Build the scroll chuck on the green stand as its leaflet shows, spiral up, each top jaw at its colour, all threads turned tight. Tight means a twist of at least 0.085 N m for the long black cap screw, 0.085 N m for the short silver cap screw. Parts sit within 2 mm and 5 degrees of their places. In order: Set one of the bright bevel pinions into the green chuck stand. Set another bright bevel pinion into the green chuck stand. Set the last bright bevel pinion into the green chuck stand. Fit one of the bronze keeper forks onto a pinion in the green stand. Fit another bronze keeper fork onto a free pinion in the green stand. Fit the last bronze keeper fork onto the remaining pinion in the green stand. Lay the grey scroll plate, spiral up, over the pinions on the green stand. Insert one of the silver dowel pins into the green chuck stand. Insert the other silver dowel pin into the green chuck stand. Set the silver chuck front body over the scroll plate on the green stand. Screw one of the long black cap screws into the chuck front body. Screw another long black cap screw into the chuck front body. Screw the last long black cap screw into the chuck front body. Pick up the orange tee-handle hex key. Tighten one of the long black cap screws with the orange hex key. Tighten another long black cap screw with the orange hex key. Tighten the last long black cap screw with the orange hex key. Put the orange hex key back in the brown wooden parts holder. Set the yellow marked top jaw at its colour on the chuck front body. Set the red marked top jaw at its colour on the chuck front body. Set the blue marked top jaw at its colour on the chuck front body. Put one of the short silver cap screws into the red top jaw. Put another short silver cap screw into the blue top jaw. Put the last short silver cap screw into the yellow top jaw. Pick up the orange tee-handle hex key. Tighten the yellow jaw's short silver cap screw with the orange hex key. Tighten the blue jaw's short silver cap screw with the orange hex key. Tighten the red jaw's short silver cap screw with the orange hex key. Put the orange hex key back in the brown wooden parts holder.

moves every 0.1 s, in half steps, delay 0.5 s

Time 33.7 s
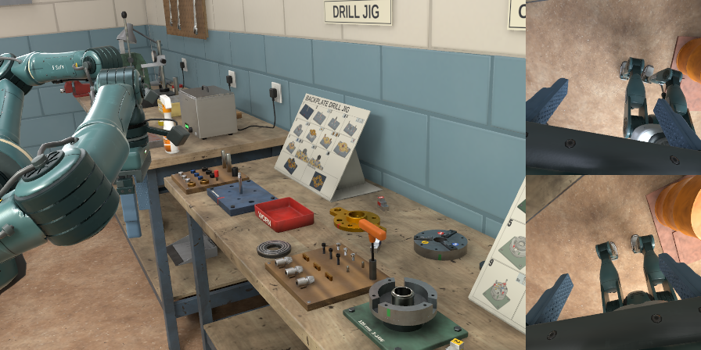C518 R440588466499600500506500400110e441549393 L416583534501600500507500400110e352536574

hold
B502501502
B507505508
B513511516
B520518524
B526523531
B532527537
B536531543
B540535547
B542538551
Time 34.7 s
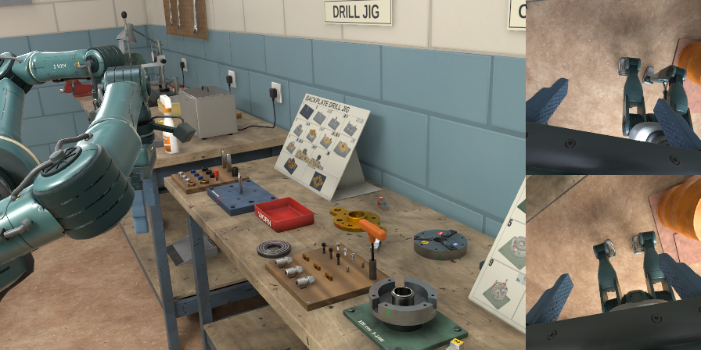C518 R444588473499600500510500400110e447549400 L417583541501600500511500401110e351536578

B544540553
B545541555
B545540554
B544539553
B541537550
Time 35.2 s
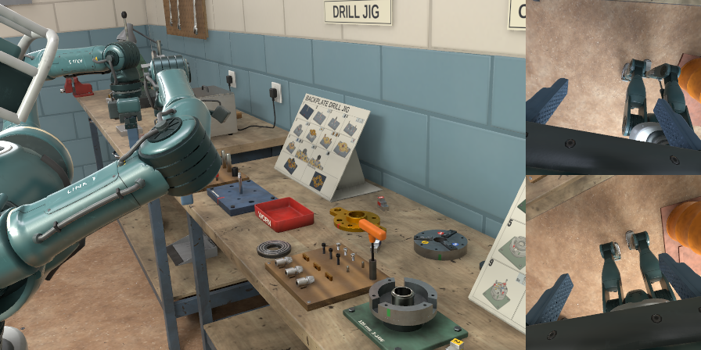C518 R457588506499600500525500403110e472549434 L419583568501600500526500403110e349536595

B538534546
B534530541
B529525535
B524521529
B518515522
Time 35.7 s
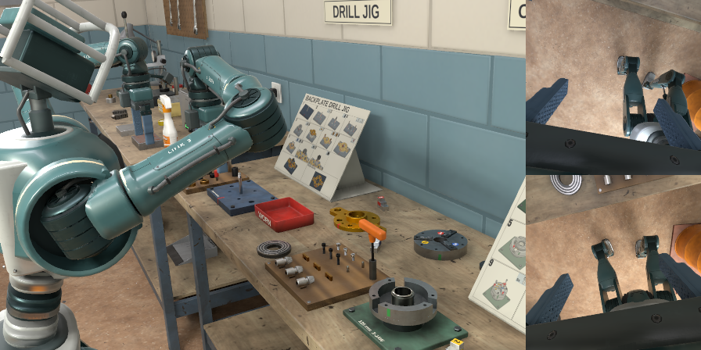C518 R466588548499600500543500410110e493549480 L416583602501600500544500410110e342536614

B512509514
hold
hold
hold
hold
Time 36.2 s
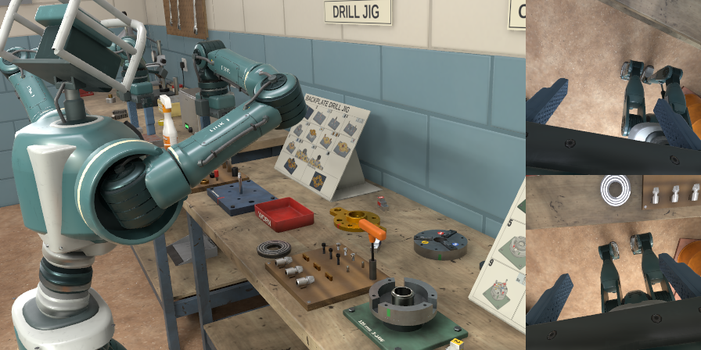C518 R466588575499600499554500416110e502549511 L411583623501600500555500416110e336536625

hold
R500490500500500500460
R504480495500500500460e495478489
R518492480500502500460e502474469
R537514462500504500460e520494449
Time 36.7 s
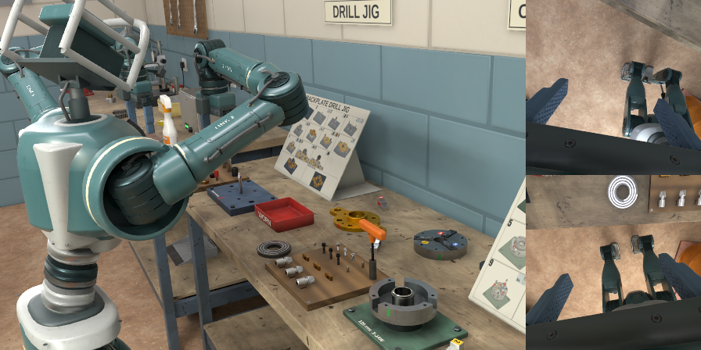C518 R466588576499600500555500416110e503549513 L411583623501600500556500417110e335536626

R553542443500506500460e538522432
R563564433500508500460
R564576428500508500460
R564576428500508500500
R565576429500508500500
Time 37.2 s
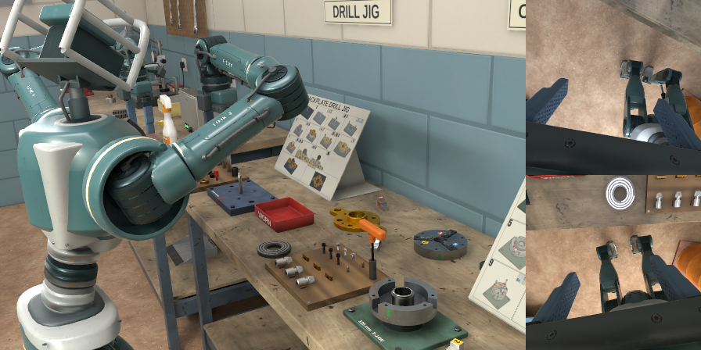C518 R470587573499600500554500416082e504546507 L410583624501600500556500417110e335536626

R567576428499508498500
R567576428499506498500e509542408
R565576429500506500500
R565576429500508500500
R564574431500508500500
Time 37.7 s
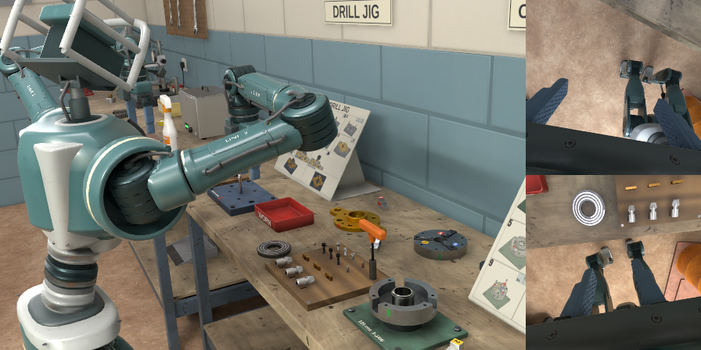C518 R486606554499600500548501412037e514559485 L411583624501600500556500417110e335536626

R558570437499506498500
R551566444499506498500
R535560463
R519554479
R507540493500502500500
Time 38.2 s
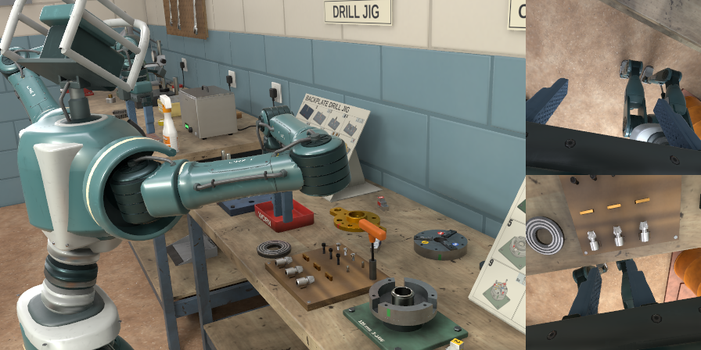C518 R503625536499600500542500409033e514571462 L411583624501600500556500417110e335536626

R503526498
hold
hold
hold
hold
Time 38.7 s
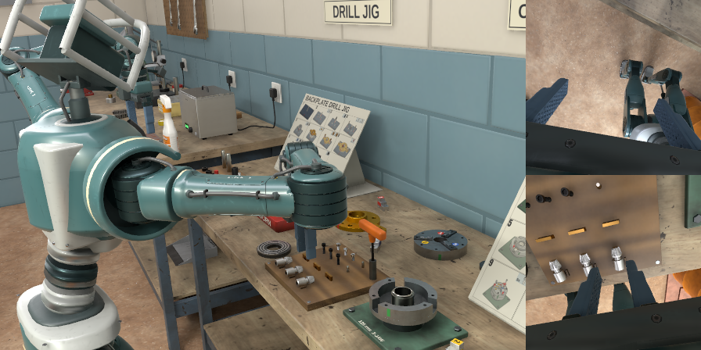C518 R511640527500600499539500408033e512578452 L411583624501600500556500417110e335536626

hold
R500514500
R502528499502498499500
R502546496503498500500
R502556496
R500548497
R500530500502500499500
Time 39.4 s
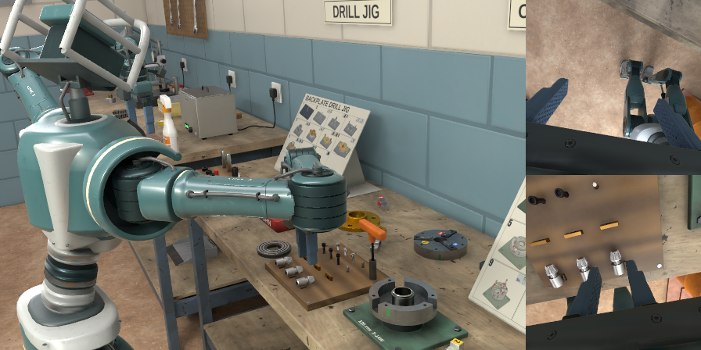C518 R511643527500600500539500408033e512578453 L411583624501600500556500417110e335536626

R500514500
hold
hold
hold
R500502500498500501500
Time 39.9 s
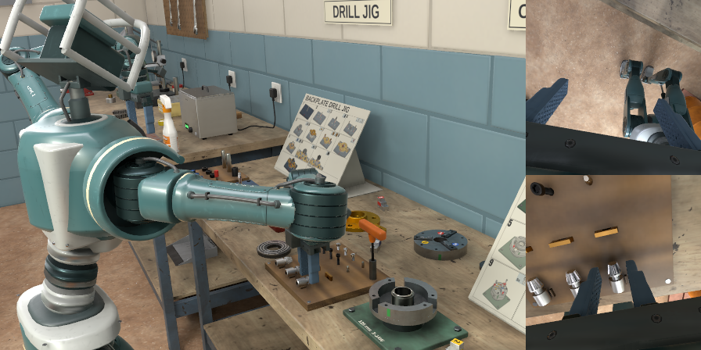C518 R511654526500600501539501408033e512583452 L411583624501600500556500417110e335536626

R502502499496502501500
hold
R500500500
hold
hold
R500500500500500500467
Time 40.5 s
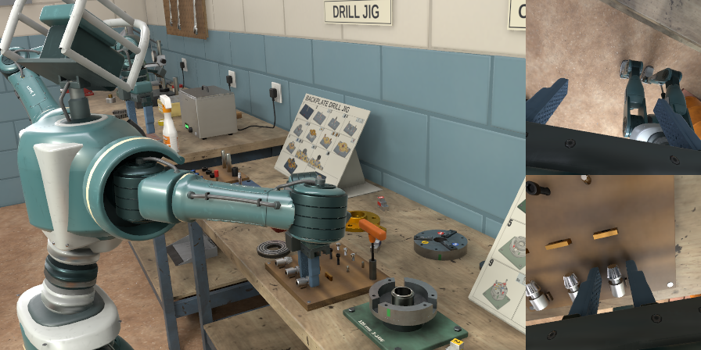C518 R511655526500600500539500408033e512583453 L411583624501600500556500417110e335536626

hold
hold
hold
hold
hold
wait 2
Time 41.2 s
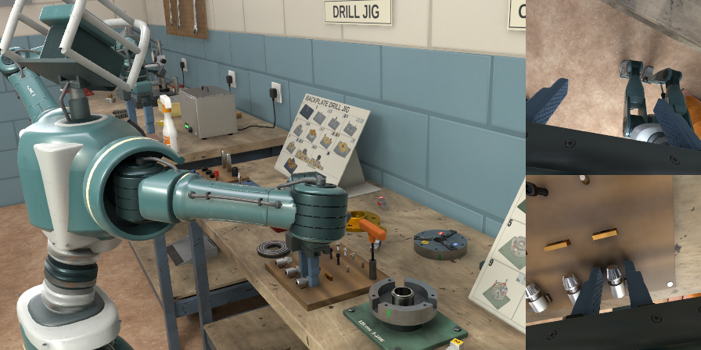C518 R511655526500600499539500408020e512583453 L411583624501600500556500417110e335536626

R500488500
R500474500
R504448495
R511430485
R534430454
R557446425
R571460406
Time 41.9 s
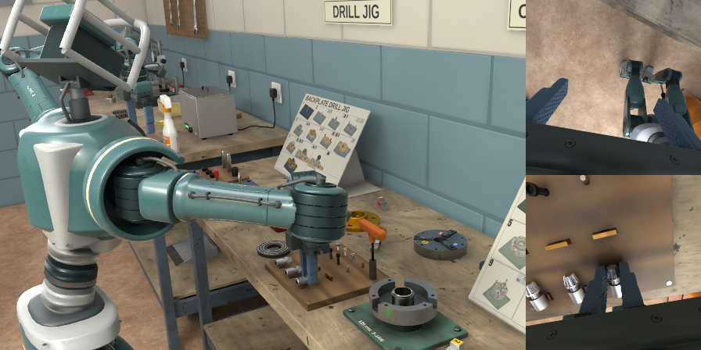C518 R512652526500600499539500408017e512582453 L411583624501600500556500417110e335536626

R574468401
R576472400
R576474402
R570474409
R563480419500500497500
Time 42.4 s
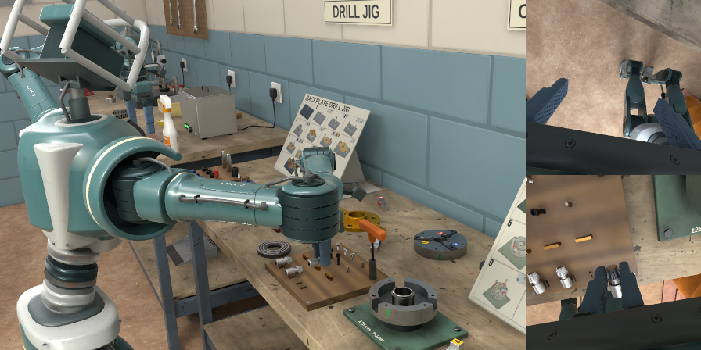C518 R522637512499600500539500408017e506578440 L411583624501600500556500417110e335536626

R548502439
R531524461
R516530481
R505524494
R500512500
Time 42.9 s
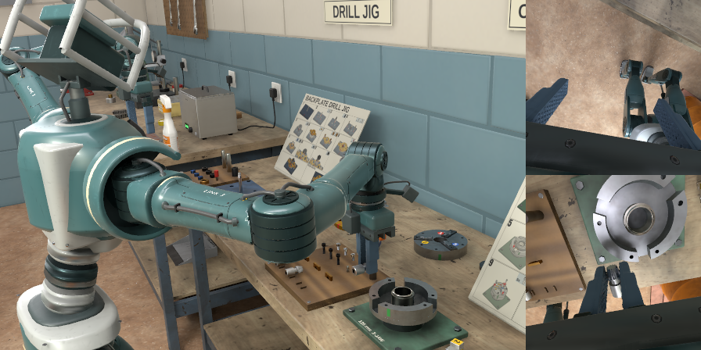C518 R540631488500600500538500408017e497578427 L411583624501600500556500417110e335536626

hold
hold
R501510502
R501518502500500503500
R502522499e508498504
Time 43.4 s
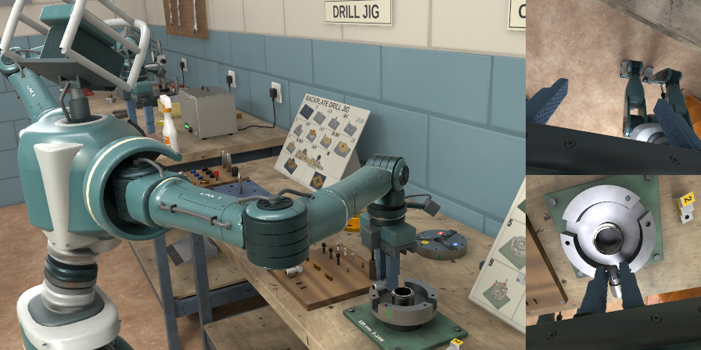C518 R545636483500600500539500408017e495579426 L411583624501600500556500417110e335536626

R502518499e505496504
hold
hold
R500500500
hold
hold
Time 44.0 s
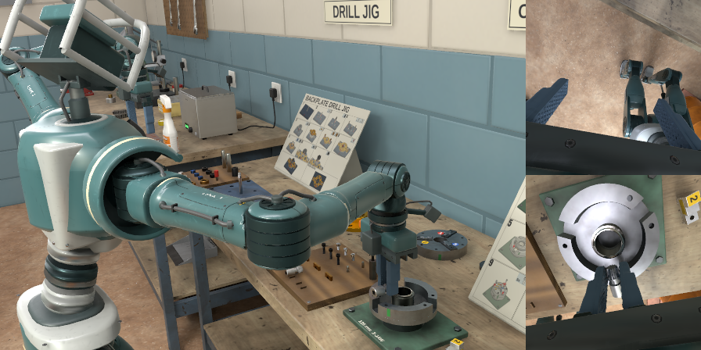C518 R545640483499600500539500408017e496578427 L411583624501600500556500417110e335536626

R500506500498500501500
R500514500
R500522500500502500500
R500526500
R500522500
R503514500
hold
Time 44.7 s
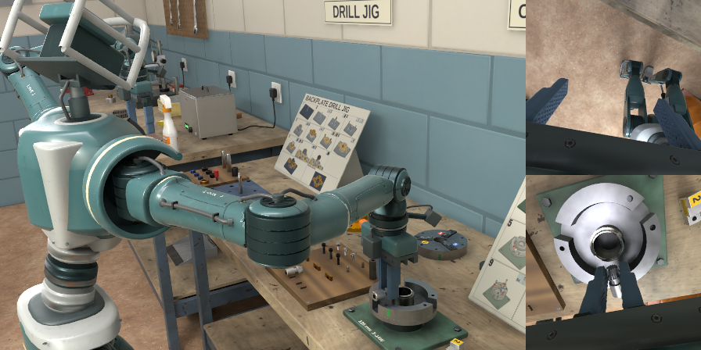C518 R545641483499600499539500408017e496579427 L411583624501600500556500417110e335536626

hold
hold
R500500500500500500510
R500500500500500500505
hold
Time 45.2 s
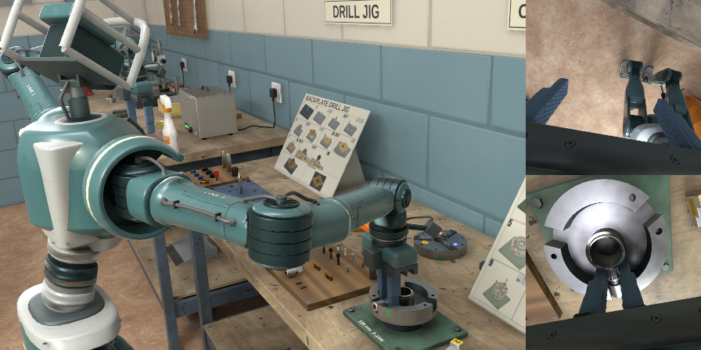C518 R545646483499600499538500407017e497579428 L411583624501600500556500417110e335536626

R500500500
hold
hold
R500488500
R498474501
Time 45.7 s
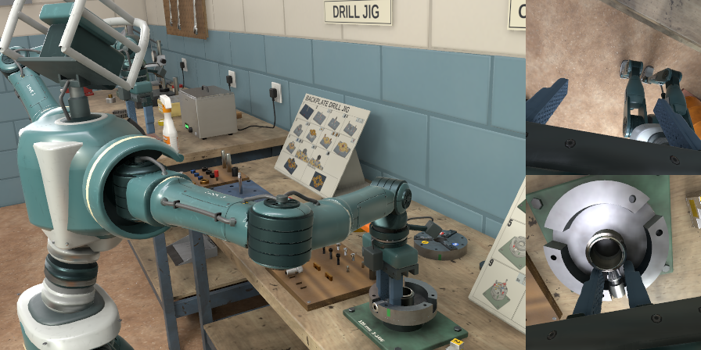C518 R545646483499600499538500407022e497579428 L411583624501600500556500417110e335536626

R493452510
R485442523
R462460554
R441488583
R428508600498498501500e533494540 Le500502500
R428512602
R428514602
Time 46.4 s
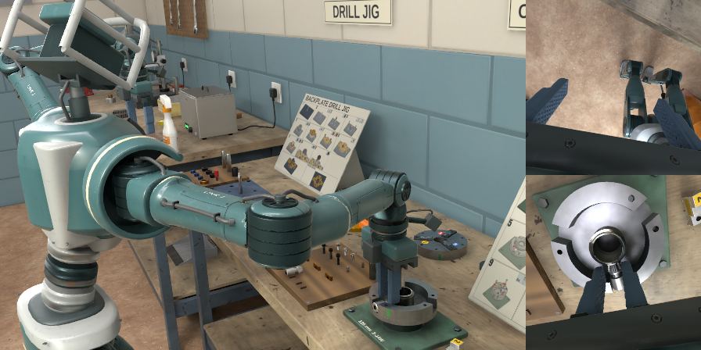C518 R544639484499600500538500407022e497578427 L411583624501600500556500417110e335536626

R428516602
R430516601
R431516600e542502583
R434516593e535502588
R442518580e526502582
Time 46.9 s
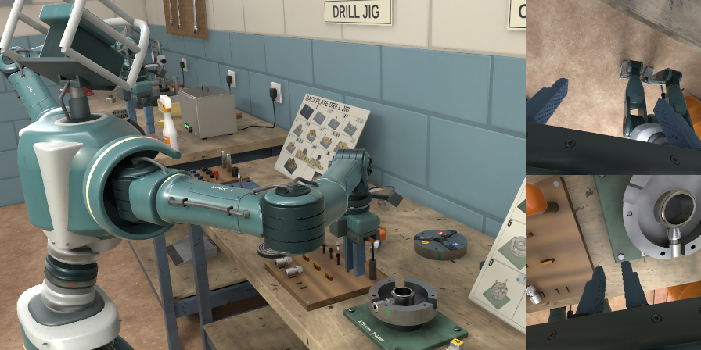C518 R529638506499600499538499408022e505578438 L411583624501600500556500417110e335536626

R458530559
R475540535
R490538514
R498524504
R502512499
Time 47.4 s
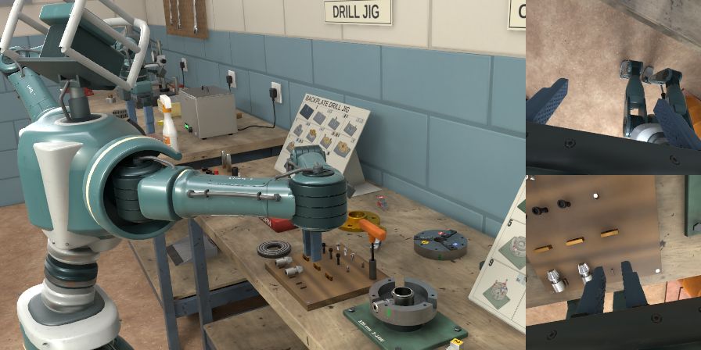C518 R511642532499600499538499408022e514579460 L411583624501600500556500417110e335536626

hold
hold
hold
R500510503502498499510
R501522504
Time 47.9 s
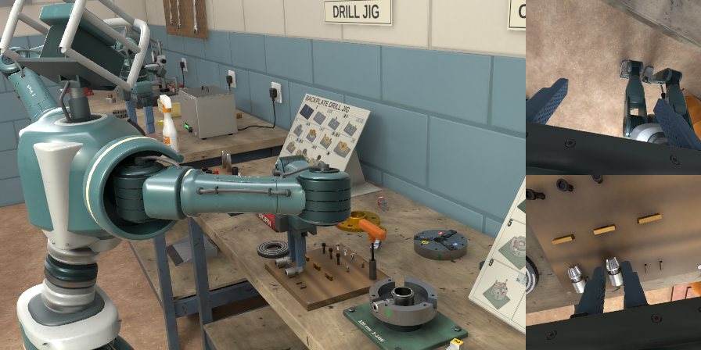C518 R506650538499600499538499408022e516582465 L411583624501600500556500417110e335536626

R500526503
R500522500
R500512500
hold
hold
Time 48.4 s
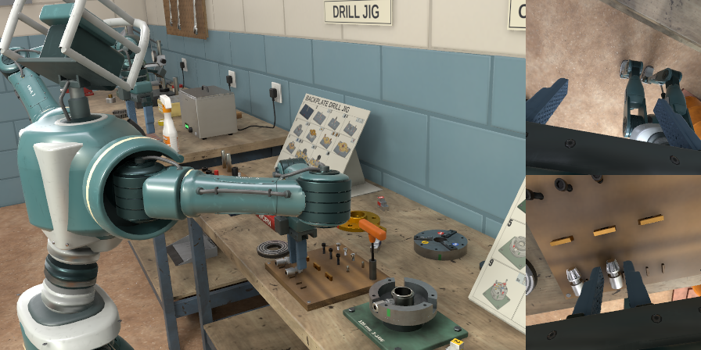C518 R506652539499600500539500408032e516583466 L411583624501600500556500417110e335536626

R500500500500500500468
hold
hold
hold
hold
hold
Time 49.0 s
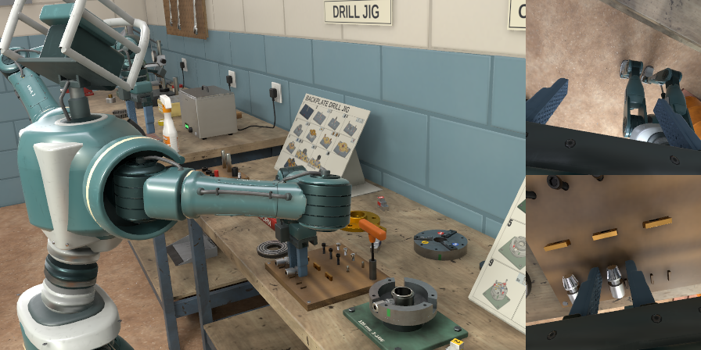C518 R506655539499600500539500408032e515584466 L411583624501600500556500417110e335536626

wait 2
R500488500
R500474500
R502450496500506500500
R507434490500520500500
R523440474500556500500
R539462458500590500500
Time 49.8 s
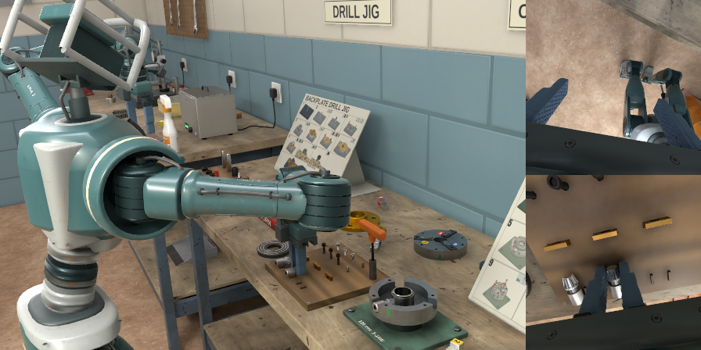C518 R506655539499600500539500408017e516584466 L411583624501600500556500417110e335536626

R548480447500610500500e485490444
R551486447500614500500e484492446
R550490445501614502500e477492447
R550490445502614499500
R550492445502614499500
